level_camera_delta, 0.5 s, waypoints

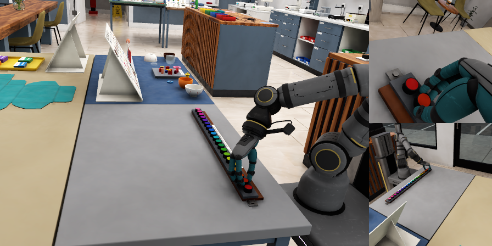R 186 450 708, 14 97 -21, -84 0 -55, 17, tips 13 23 105, 21 53 106, 5 53 105. Base. Camera 1280, 3 40 92, 100 -7 0

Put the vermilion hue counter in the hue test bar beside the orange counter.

R500501500500500500515t500495500i499508500m500511501 B500500500
